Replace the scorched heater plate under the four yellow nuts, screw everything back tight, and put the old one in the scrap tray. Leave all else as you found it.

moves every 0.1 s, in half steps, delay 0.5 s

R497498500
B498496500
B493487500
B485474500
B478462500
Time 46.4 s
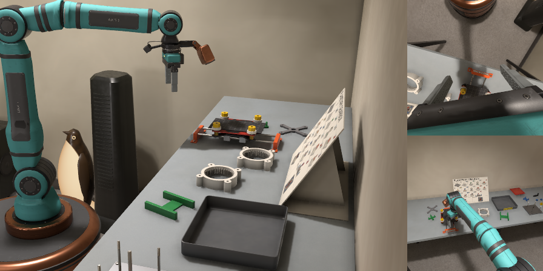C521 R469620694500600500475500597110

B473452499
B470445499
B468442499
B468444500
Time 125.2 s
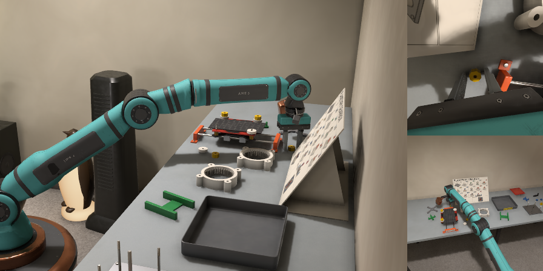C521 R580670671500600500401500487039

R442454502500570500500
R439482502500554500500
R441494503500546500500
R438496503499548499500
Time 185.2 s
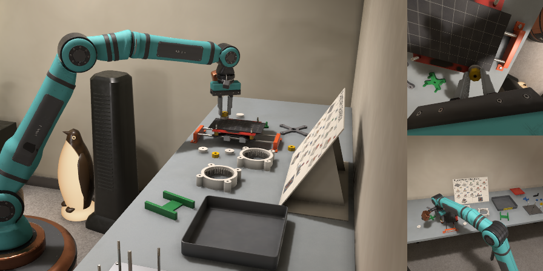C521 R520651712500600500405500468024

R499496499499432501500
R499496499500466500500
R499496499500486500510
hold
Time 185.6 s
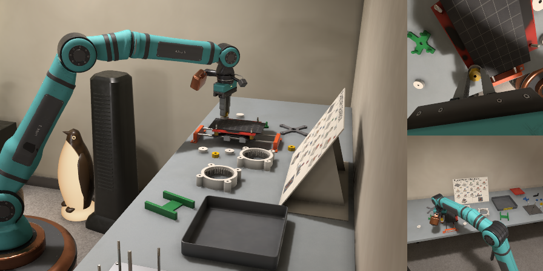C521 R520651712500600500460500408024

R499498499500508500500
R499498499500546500500
R499498499500588500500
R499496499500622500500
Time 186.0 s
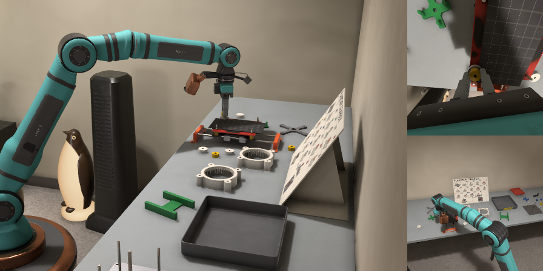C521 R520651712500600500509500400024

R499498499500634500500
R499498499500636500500
R499498499500636500500
R499496499501636499500
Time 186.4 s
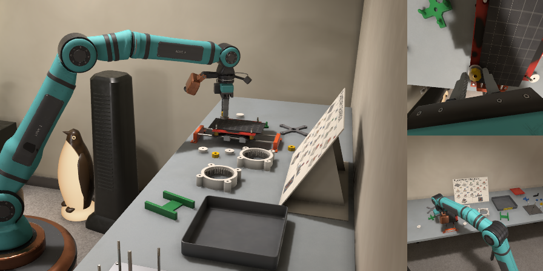C521 R520651712500600500504500400034

R499496499501636499500
R499496499501636499500
R499498499500636500500
R499498499500636500500
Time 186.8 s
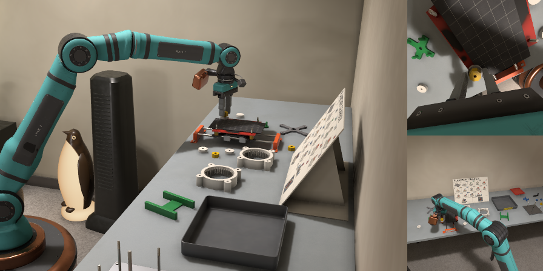C521 R520651712500600500435500424034

R497498500500636500500
R497498500500636497500
R499498499499636499500
R499498499499636499500
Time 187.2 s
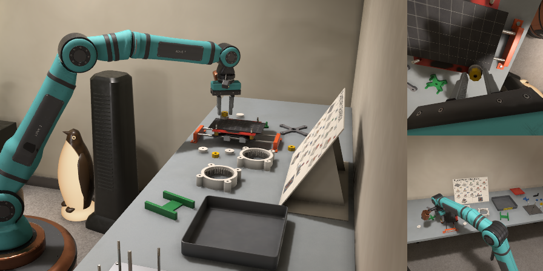C521 R520651712500600500400500493034

R499496499500636500500
R499496499500636500500
R497496497500636500500
R499498499500636500500
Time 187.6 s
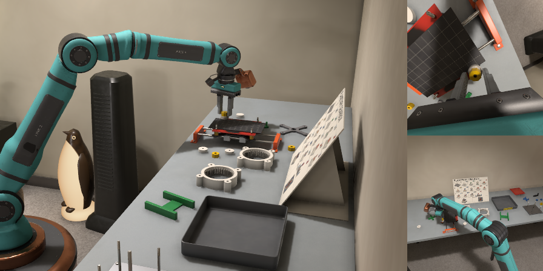C521 R520652712499600500426500567034

R499498499499636499500
R499498499499636499500
R499498499500636500500
R497498500500636500500
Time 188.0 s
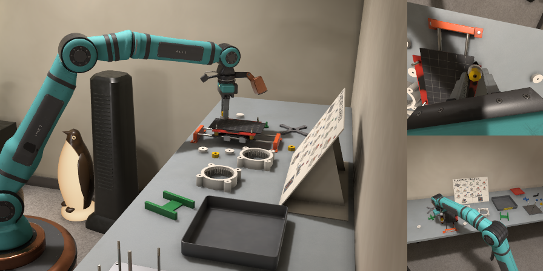C521 R520651712500600500498500600034

R499498499500636500500
R499498499499636501500
R499498499500636500500
R499498499501636501500
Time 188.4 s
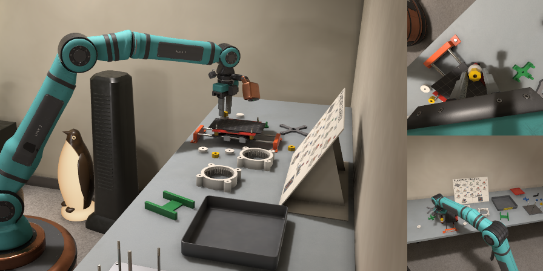C521 R520652712500600500570500571034

R497496500500604500500
R499496499501560501485
hold
R499498499500504500500
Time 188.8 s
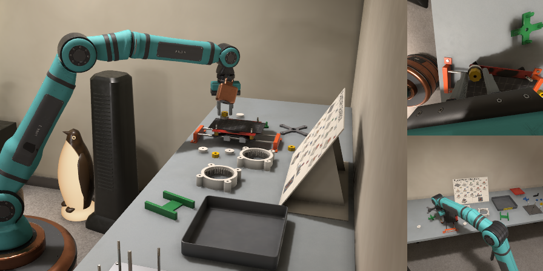C521 R520652712500600500600500498034

hold
R499498499500500500494
hold
hold
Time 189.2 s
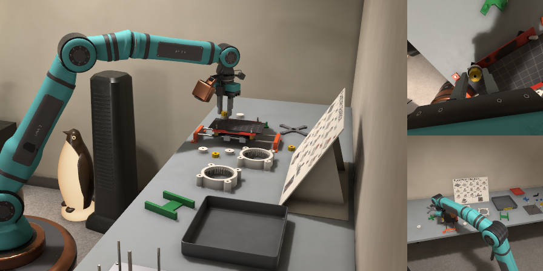C521 R520652712500600500579500438025

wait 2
R499498499500454500500
R499498499500408500500
R499498499500372500500
R499498499500364500500
R499498499500362500500
R499498499500362500500
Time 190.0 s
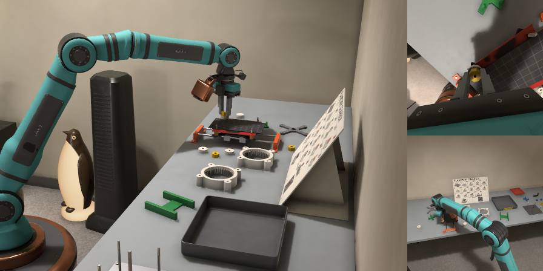C521 R520652712500600500577500436024

R499498499500362500500
R499498499500362500500
R499498499500362500500
R499498499500362500500
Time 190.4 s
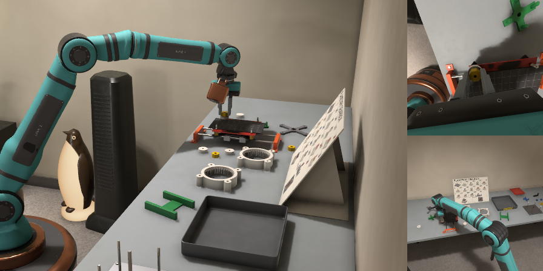C521 R520652712500600500600500492024

R499498499500362500500
R499498499500360500500
R499498499501360499500
R499498499501362499500
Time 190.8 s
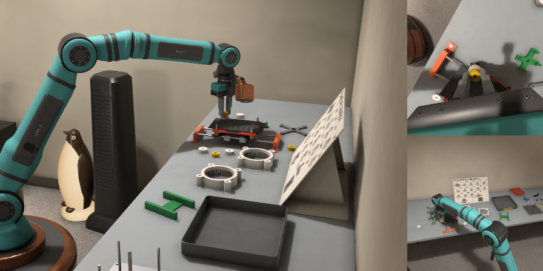C521 R520652712500600500574500567024

R499498499500362500500
R499498499500362500500
R499498499500362500500
R499498499500362500500
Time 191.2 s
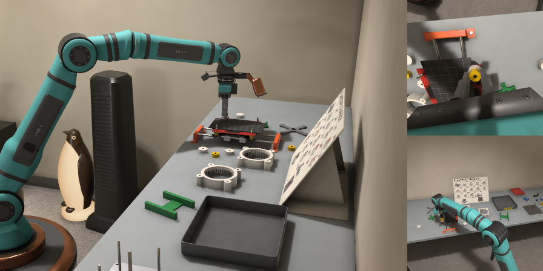C521 R520652712500600500501500600024

R499498499500362500500
R499498499500362500500
R499498499501362501500
R499496499501362501500
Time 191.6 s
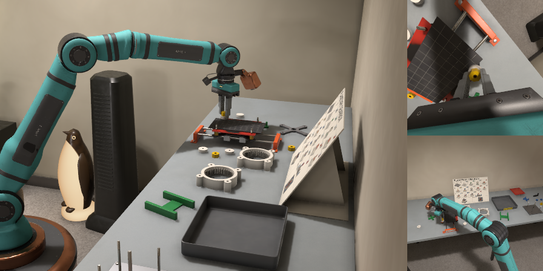C521 R520651712500600500428500569024

R499496499500362500500
R499496499500362500500
R499496499500362500500
R499496499500362500500
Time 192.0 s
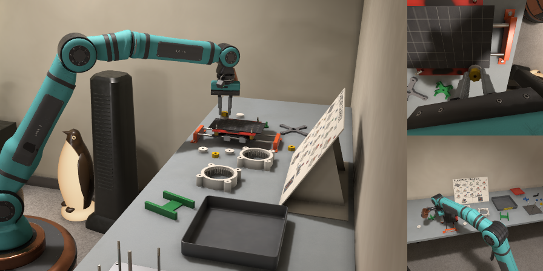C521 R520651712500600500400500495024

R499496499500382500500
R499496499500416500500
R499498499500454500500
R499498499500480500510
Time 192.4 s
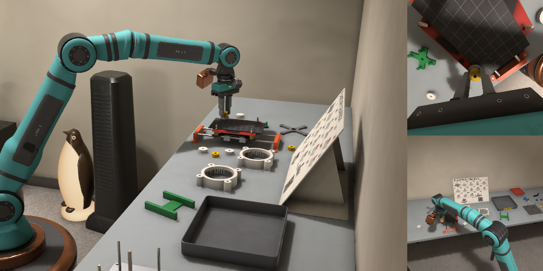C521 R520651712500600500435500424024

hold
hold
R499496499500528500500
R499496499500572500500
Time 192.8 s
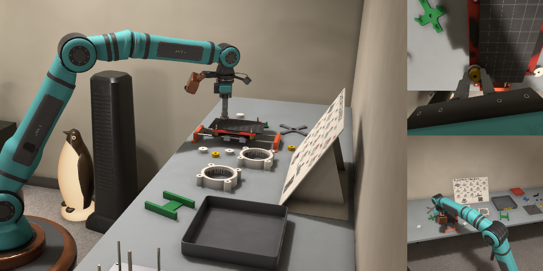C521 R520651712500600500501500400024

R499496499500612500500
R499498499500632500500
R499498499500636500500
R499498499500636500500
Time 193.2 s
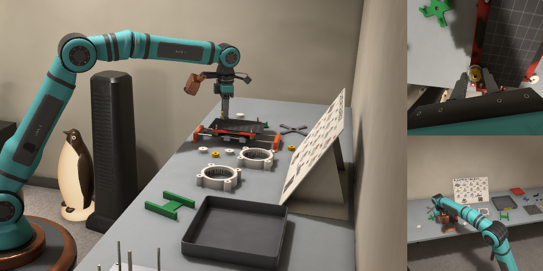C521 R520652712500600500510500401034

R499496499500636500500
R499496499501636499500
R499496499501636499500
R499496499501636499500
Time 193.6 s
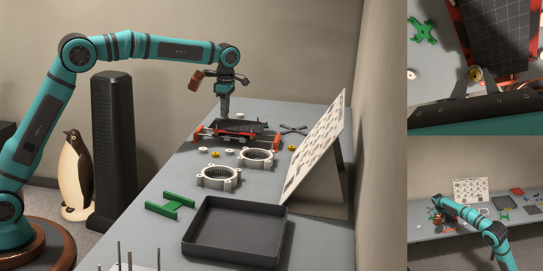C521 R520651712500600500459500409034

R497496500500636500500
R497498500500636500500
R499498499500636500500
R499498499500636497500
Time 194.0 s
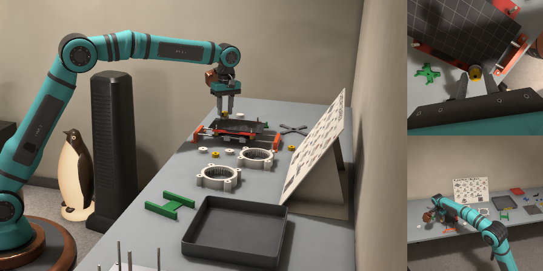C521 R520651712500600500406499466034

R499496499500636497500
R499496499499636499500
R499496499500636500500
R499498499500636500500
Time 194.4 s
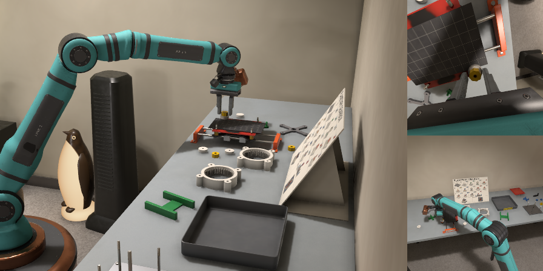C521 R520651712499600500410499544034

R499498499500636500500
R496496499500636500500
R499498499500636500500
R499498499500636500500
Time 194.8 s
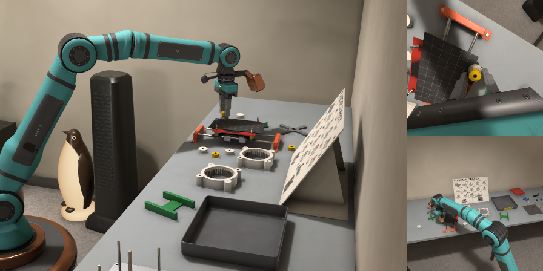C521 R520651712500600500470500595034

R499498499500636500500
R499498499499636501500
R499496499499636501500
R499496499499636501500
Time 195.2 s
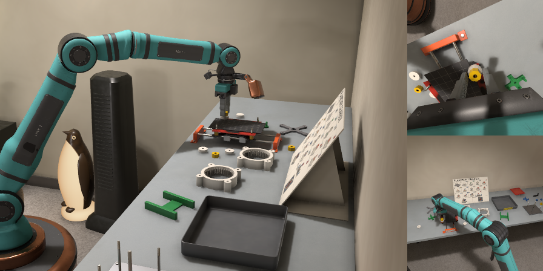C521 R520651712500600500548500588034

R499498499500636500500
R497496500500620500500
R499498499500578500500
R499496499500536500485
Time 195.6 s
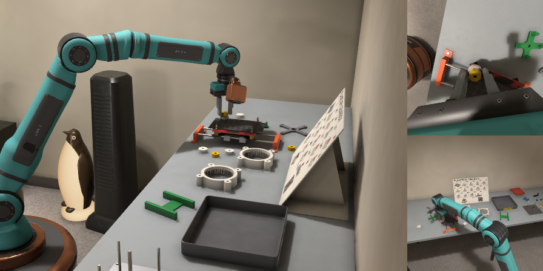C521 R520651712500600500597500526034

R499498499
hold
hold
hold
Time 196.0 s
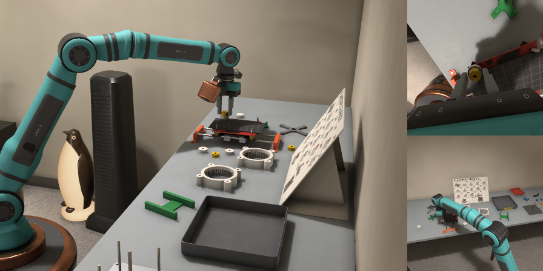C521 R520651712500600500586500450034

R499496499500500500494
hold
hold
R499496499500454500500
R499496499500410500500
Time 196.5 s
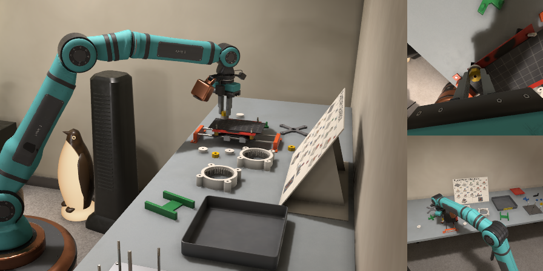C521 R520651712500600500577500437024

R499496499501372501500
R499496499500364500500
R499496499500362500500
R499496499500362500500
R499496499500362500500
R499496499500362500500
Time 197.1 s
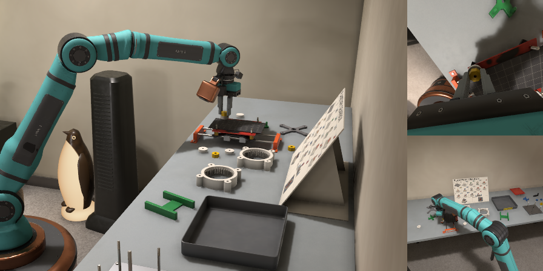C521 R520651712500600500593500463024

R499496499500360500500
R499496499500360500500
R499496499499362499500
R499496499500362500500
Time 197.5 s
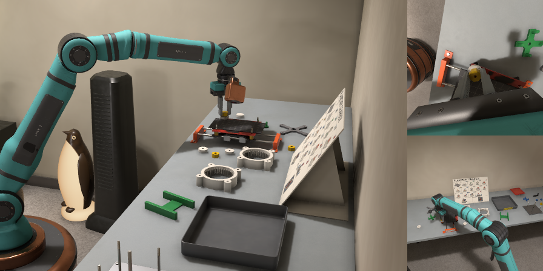C521 R520651712500600500591500542024

R499496499500362500500
R499496499500362500500
R499496499501362499500
R499496499501362499500
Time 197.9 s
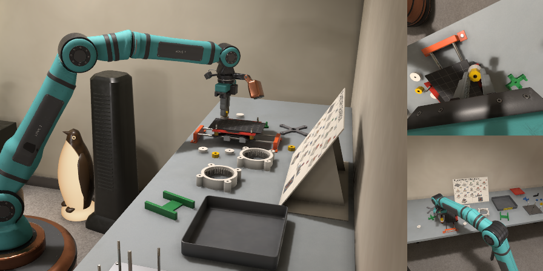C521 R520651712500600500531500595024

R499496499501362499500
R499496499500362500500
R499496499500362500500
R499496499500360500500
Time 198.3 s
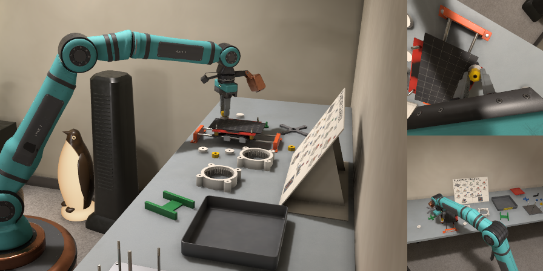C521 R520651712500600500452500588024

R499496499500360500500
R499496499500362500500
R499496499500362500500
R499496499500362500500
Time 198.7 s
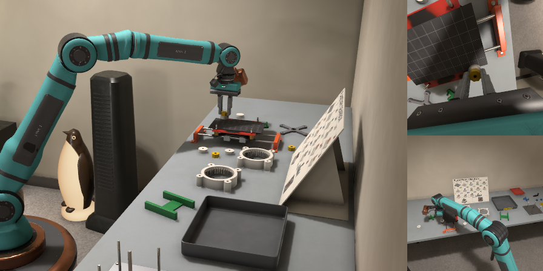C521 R520651712500600500403500525024

R499496499500362500500
R499496499500362500500
R499496499500384500500
R499496499500416500500
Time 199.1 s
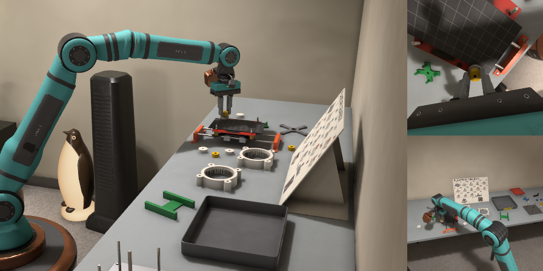C521 R520651712500600500416500446024

R499496499499454501500
R499496499499480501510
hold
R499496499500500500500
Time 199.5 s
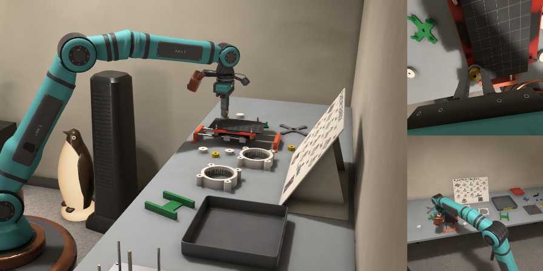C521 R520651712500600500481500402024

R499498499500530500500
R499498499501574499500
R499498499500616500500
R499496499501636499500
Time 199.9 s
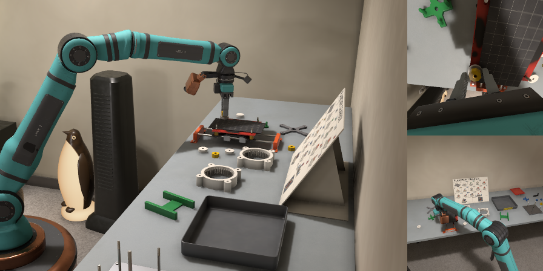C521 R520651712500600500510500400034

R499496499500640500500
R499496499501640499500
R499498499500640500500
R499498499501640499500
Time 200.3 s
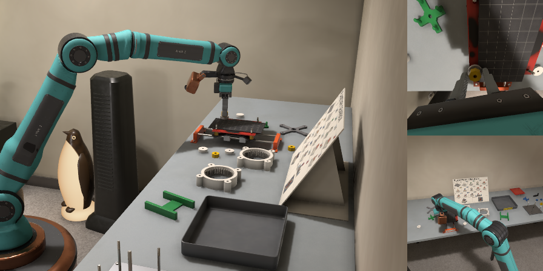C521 R520651712500600500486500401034

R499498499501640499500
R499496499501640499500
R499496499501640499500
R499496499500642500500
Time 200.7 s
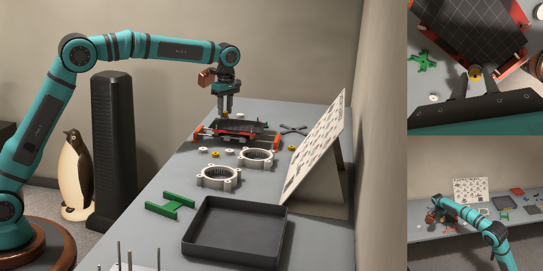C521 R520651712500600500418500443034

R499498499500642500500
R497498500500640500500
R497498500499640499500
R499496499499640499500
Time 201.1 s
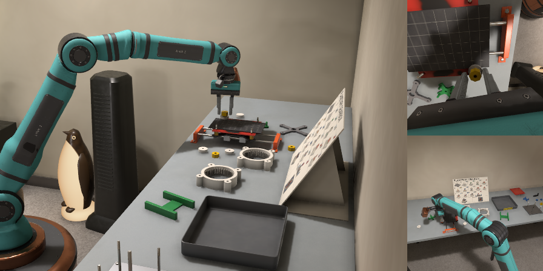C521 R520651712500600500402500522034

R499496499499640499500
R499496499500640500500
R499498499500638500500
R499498499500608500500
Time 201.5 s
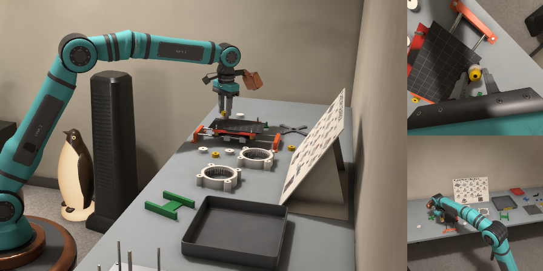C521 R520651712499600500450500587034

R499498499499562499485
hold
R497496500500504500500
hold
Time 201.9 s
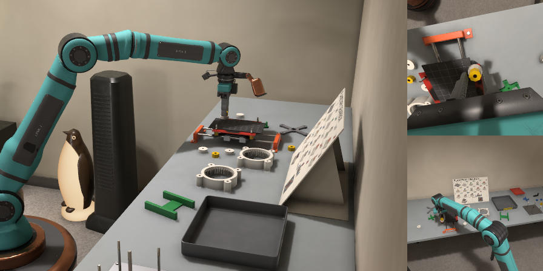C521 R520651712500600500530500595034

R499496499500500500494
hold
hold
R499496499500454500500
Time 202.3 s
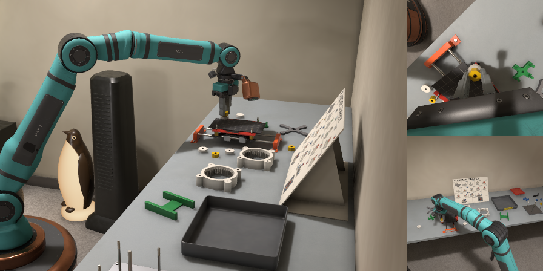C521 R520651712500600500564500577024

R497496500500408500500
R497496500500370500500
R497496500500360500500
R499496499500358500500
R499496499500358500500
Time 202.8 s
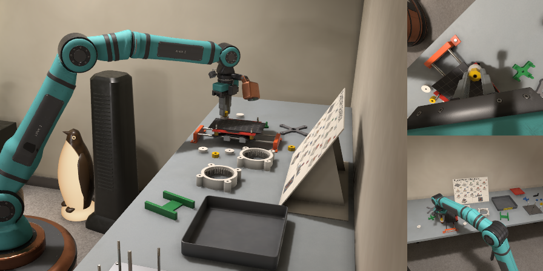C521 R520651712500600500563500577024

R499496499500360500500
R499496499500360500500
R499496499500360500500
R499494499500360500500
